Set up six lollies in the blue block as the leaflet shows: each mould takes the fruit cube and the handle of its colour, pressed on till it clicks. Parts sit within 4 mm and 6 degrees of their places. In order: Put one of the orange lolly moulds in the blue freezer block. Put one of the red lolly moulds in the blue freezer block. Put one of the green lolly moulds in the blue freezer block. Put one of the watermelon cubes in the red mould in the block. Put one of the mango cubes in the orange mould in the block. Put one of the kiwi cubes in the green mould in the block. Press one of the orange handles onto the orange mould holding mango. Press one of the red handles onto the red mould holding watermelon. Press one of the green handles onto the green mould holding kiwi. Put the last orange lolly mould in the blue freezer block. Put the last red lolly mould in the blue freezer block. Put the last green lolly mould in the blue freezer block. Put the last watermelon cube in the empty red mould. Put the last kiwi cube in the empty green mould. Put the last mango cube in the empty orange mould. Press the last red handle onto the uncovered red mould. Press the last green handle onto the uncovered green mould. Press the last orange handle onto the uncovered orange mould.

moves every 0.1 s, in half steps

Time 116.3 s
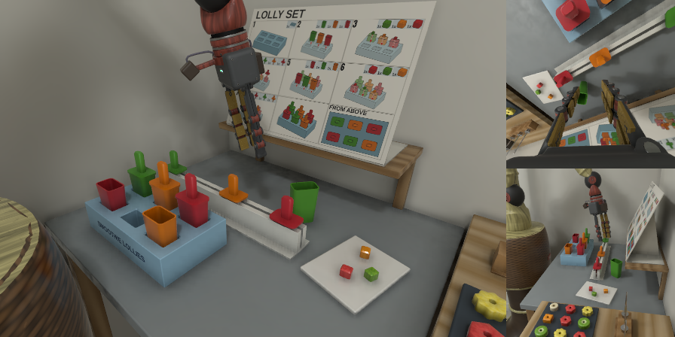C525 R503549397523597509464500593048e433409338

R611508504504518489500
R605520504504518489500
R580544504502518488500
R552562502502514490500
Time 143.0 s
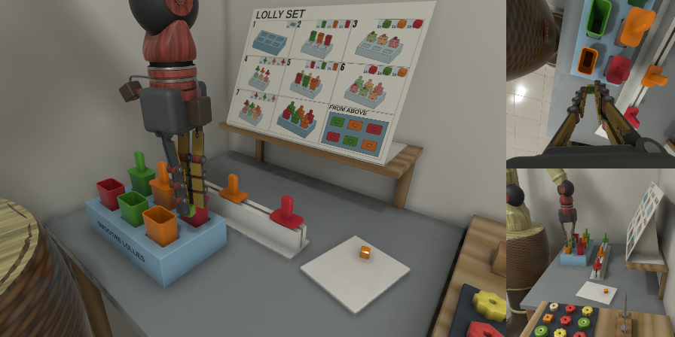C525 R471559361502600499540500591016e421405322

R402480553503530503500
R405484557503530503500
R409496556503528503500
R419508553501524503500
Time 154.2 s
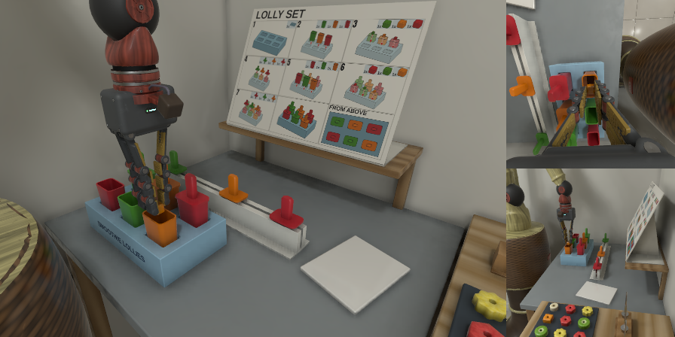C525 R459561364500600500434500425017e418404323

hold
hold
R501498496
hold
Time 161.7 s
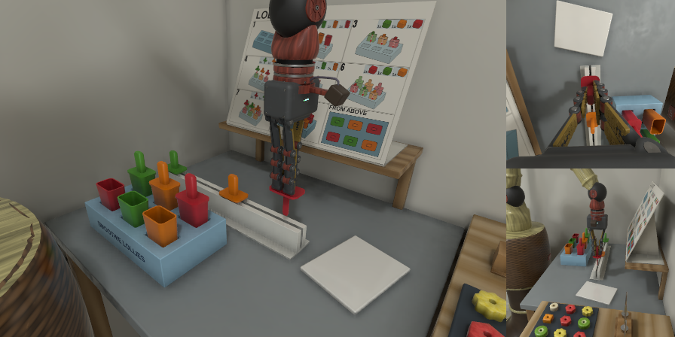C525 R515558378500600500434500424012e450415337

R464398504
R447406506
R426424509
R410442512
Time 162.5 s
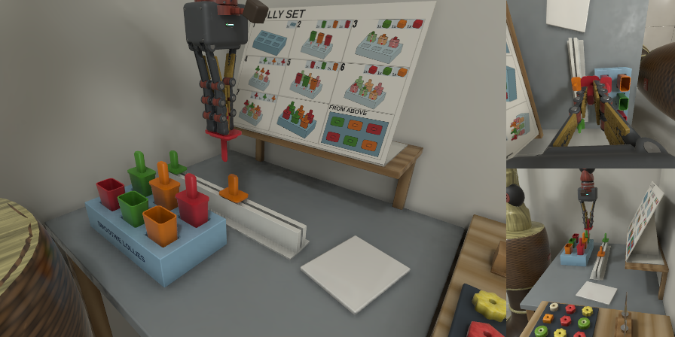C525 R484534383501600500435501424012e422401325

R391498513
R393500514
R393500514
R393500514
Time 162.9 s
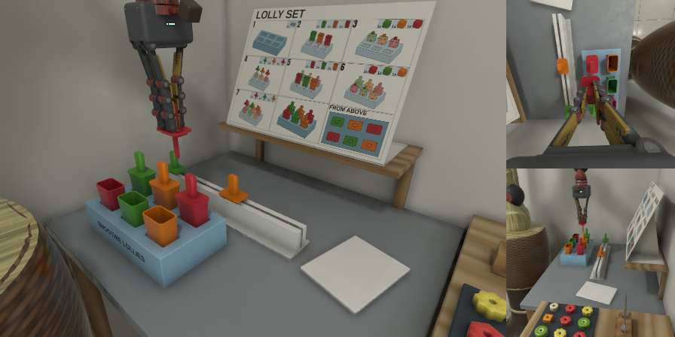C525 R461534387502600500435501424012e412399320

R393500514
R395502515
R395510515
R400520512
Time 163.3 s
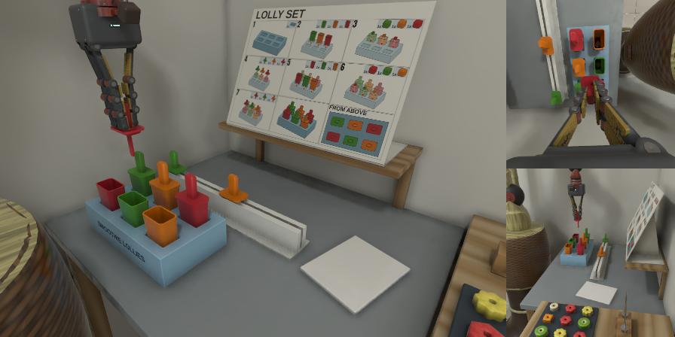C525 R438535390502600499435501424012e407399315

R424544510
R451564506
R476562502501498504500
R492540499
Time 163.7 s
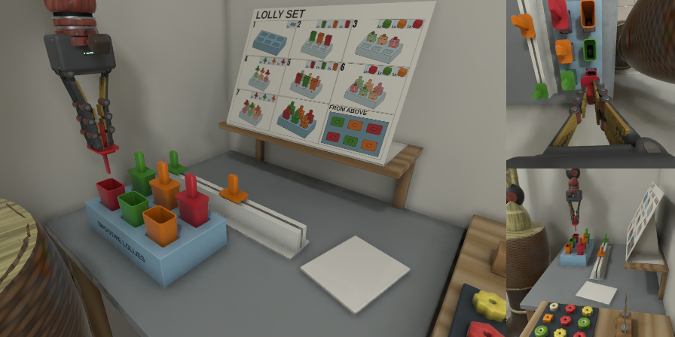C525 R427546392500600499435499424012e408401322

R499518496
hold
hold
hold
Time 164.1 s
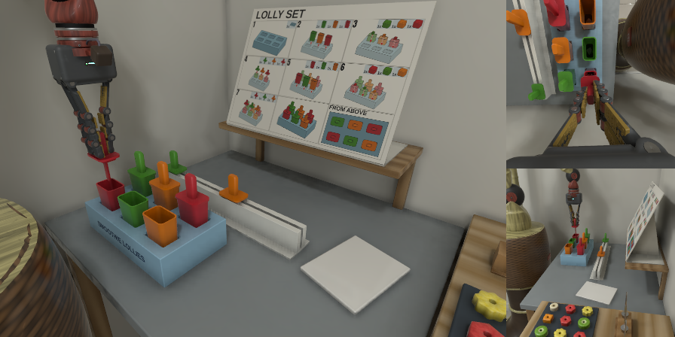C525 R427549392500600500436500423012e408402324

hold
hold
R503498497
hold
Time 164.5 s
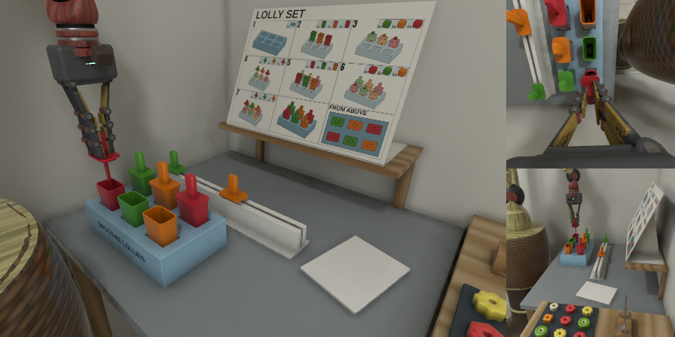C525 R427549392500600499436499423012e408402324

hold
hold
R499508496
R499522496
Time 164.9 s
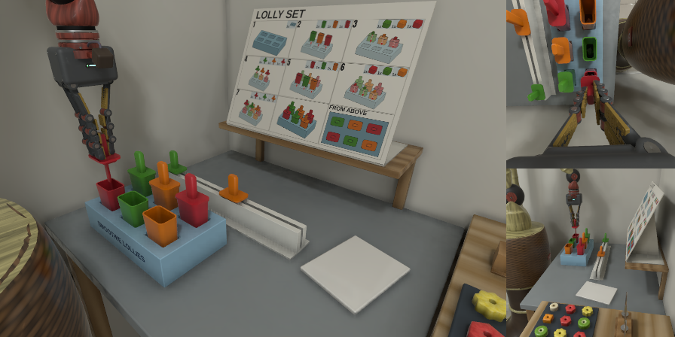C525 R427550392500600499436500423012e408402325

R499536496
R501546498
R501546496
R499540496
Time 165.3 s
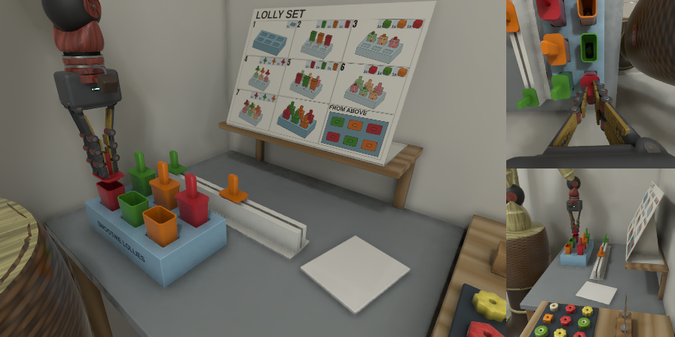C525 R427560392500600499436499423012e411405332

R499526497
R499518497
R501512498
R501508496
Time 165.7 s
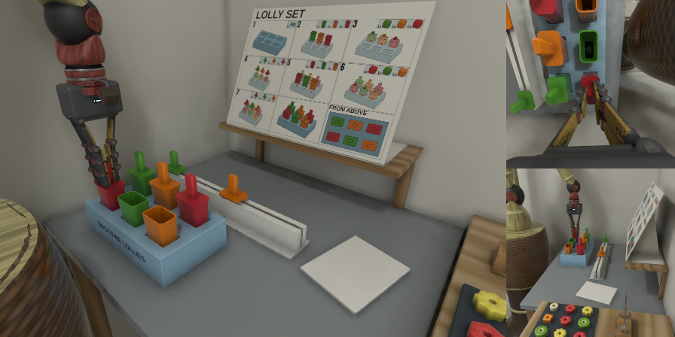C525 R427564392500600499436499423012e411407336

R501508498
R501512498
hold
hold
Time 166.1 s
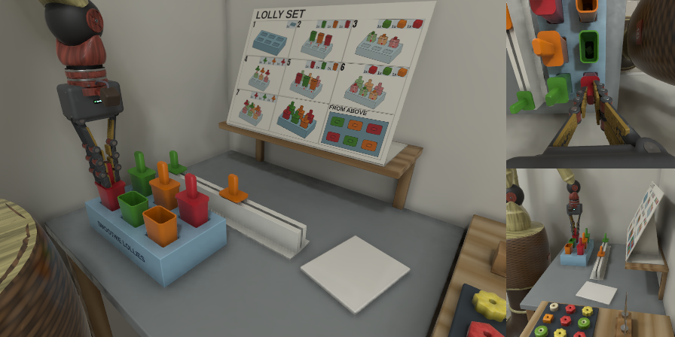C525 R427564392500600499436499423012e412407337

R499504497500502500512
R499498497
R499496497503500499500
R499494497
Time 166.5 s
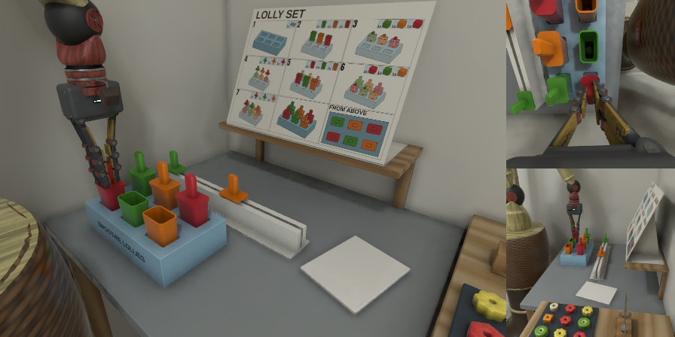C525 R427564392500600499435500424012e412407337

R501480498
R501462498
R501438496
R504424501
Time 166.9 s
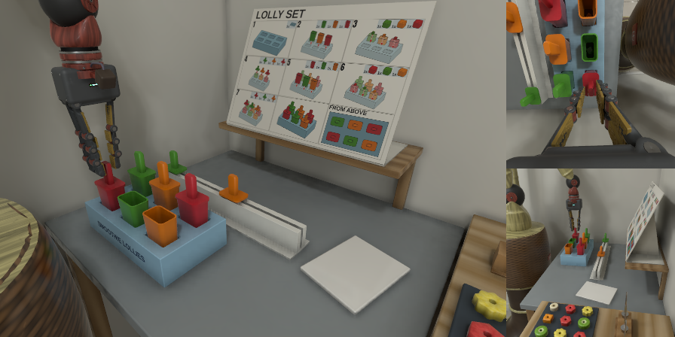C525 R427555392500600500435500424024e410404330

R517434530
R532458563
R543486582497502501500
R545502587
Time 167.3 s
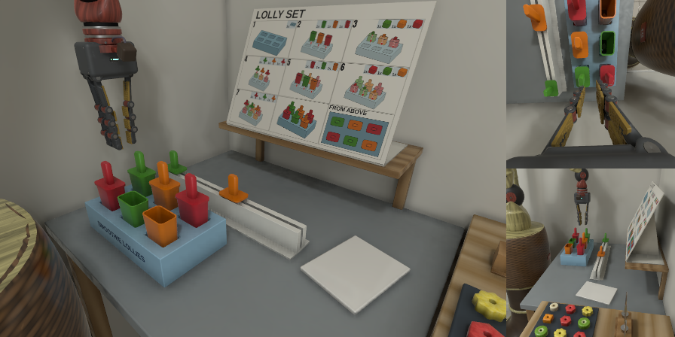C525 R434548405500600499435499424024e411403334

R544510584
R541512579
R541516579
R541522579
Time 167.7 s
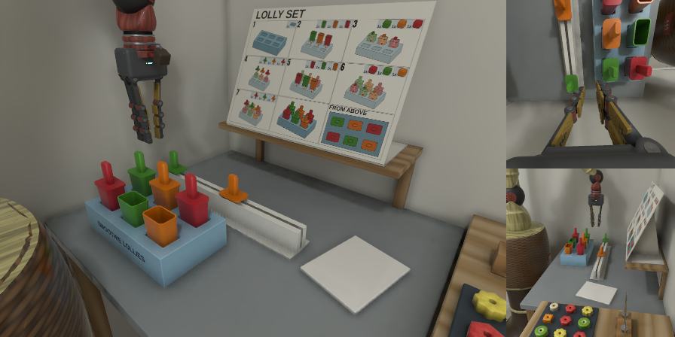C525 R443552424499600499435499424024e418409350

R538530576
R534538566503502499500
R522536540
R511528517
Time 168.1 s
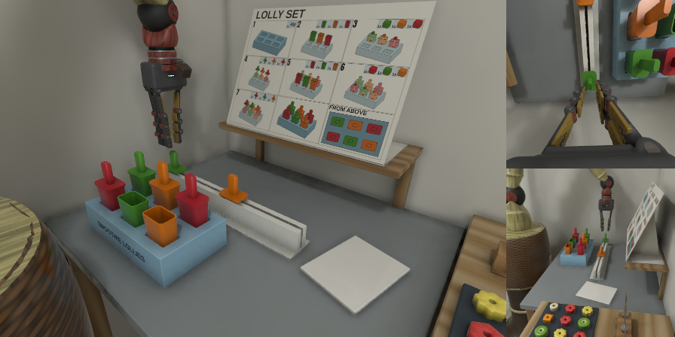C525 R449561436499600499434499425024e423417363

R502512501
hold
hold
hold
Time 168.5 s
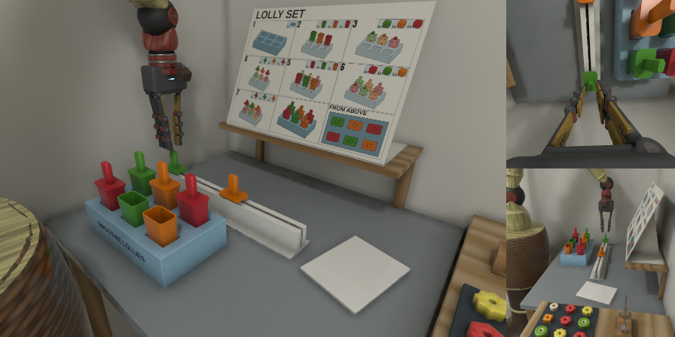C525 R449562436500600500434500425024e423418364

R500510500
R500524500
R499540497
R501548498
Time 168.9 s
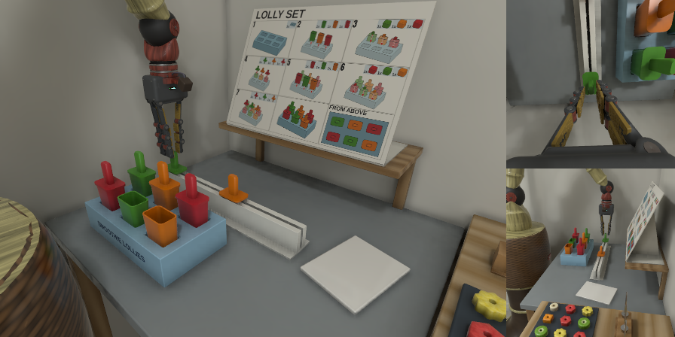C525 R449568436500600499434500425024e424421367

R499546497
R499536496
R501520498
R501510496
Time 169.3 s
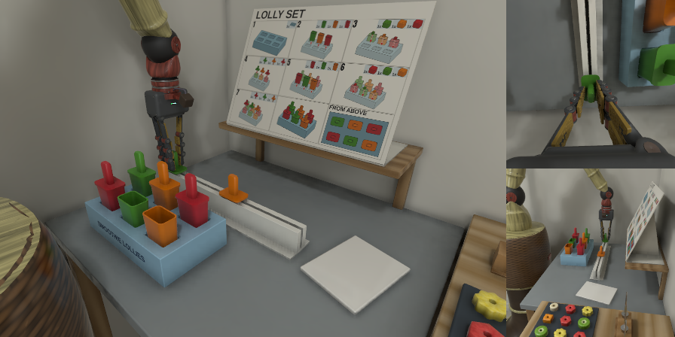C525 R449576436500600499434499425024e426425371

R501502498
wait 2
R501498498500500500490
R501498498500500500490
R499498497502500501490
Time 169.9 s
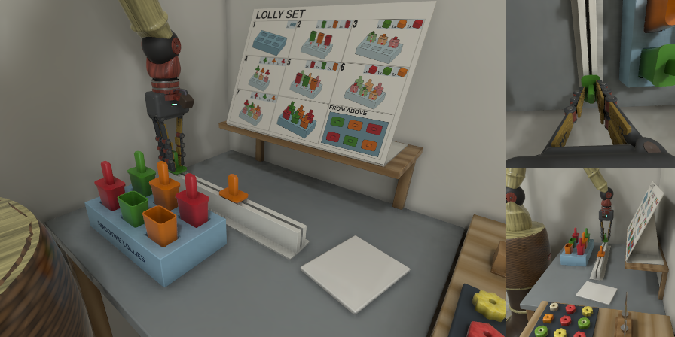C525 R449576436500600500434500425022e426426372

hold
R501496496500500500487
R501496496
hold
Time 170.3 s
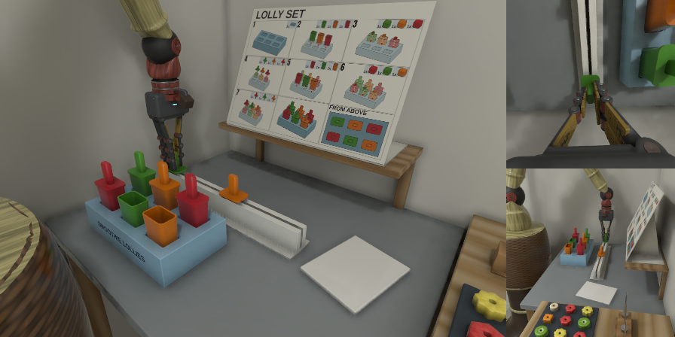C525 R449576436500600500434500425012e426426372

hold
hold
hold
hold
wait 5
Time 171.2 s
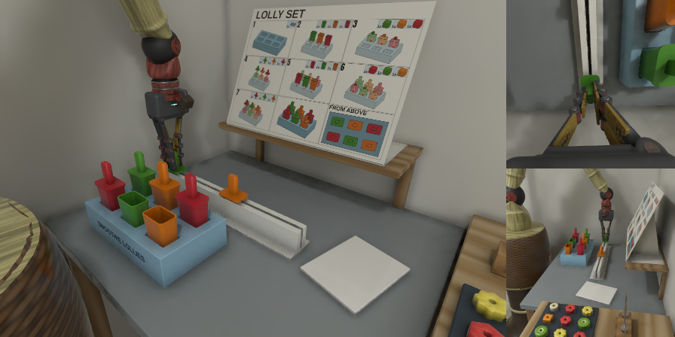C525 R449576436500600500434500425012e426426372

R499476496
R499454496
R501426498
R499410496
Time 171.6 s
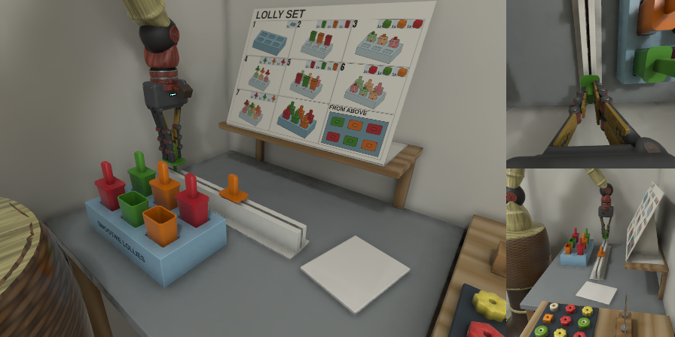C525 R448568436500600500434500425012e424421367

R500396489
R499392478
R498396459
R496406441
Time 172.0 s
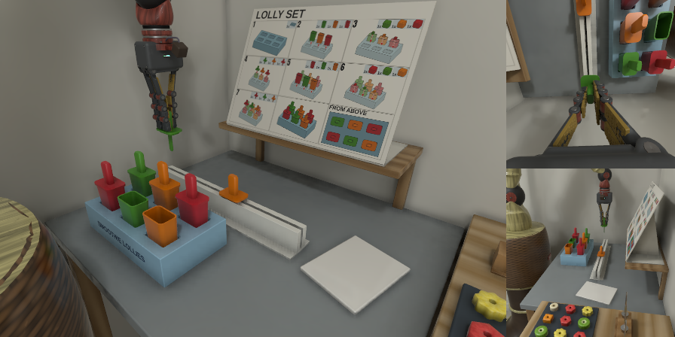C525 R448546432500600501434500425012e420410354

R493428419
R493448404
R492468393498502499500
R492484388
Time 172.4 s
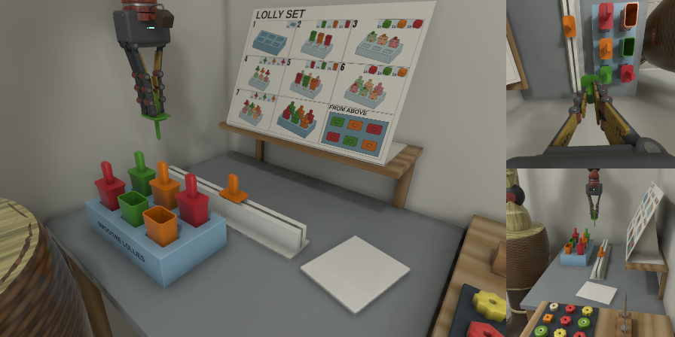C525 R446535413500600501434501425012e414402334

R492496388
R492502388
R492510388
R492520393
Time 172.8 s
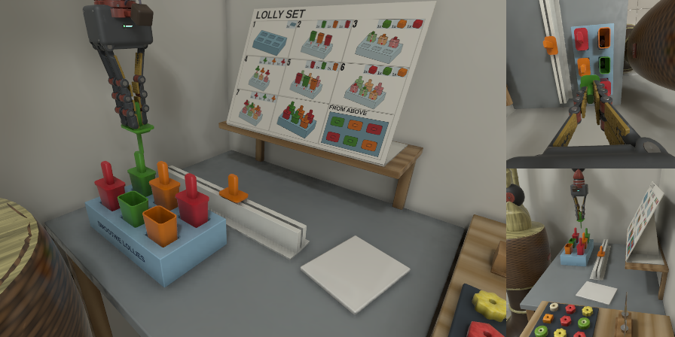C525 R444535390500600501434501425012e408399316

R494544417
R497564445
R499562474
R500542489
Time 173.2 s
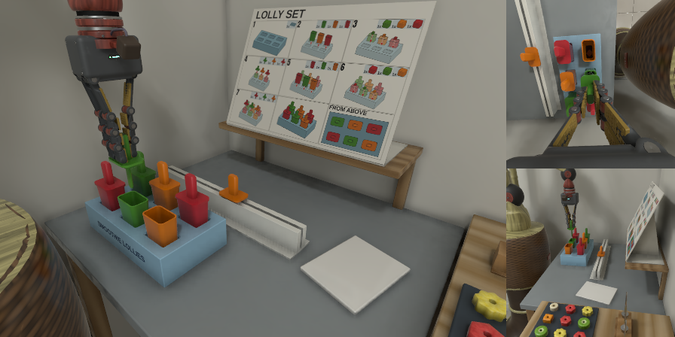C525 R443546378500600500434500425012e408400316

R499518496
hold
hold
hold
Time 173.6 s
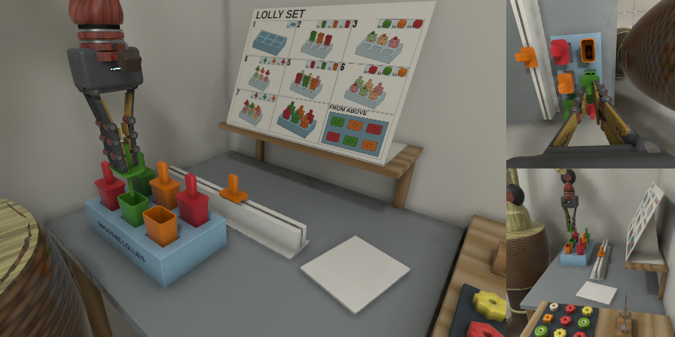C525 R443549377500600500434500425012e409401317

R499508502
R497520503
R497536501
R501546498502500501500
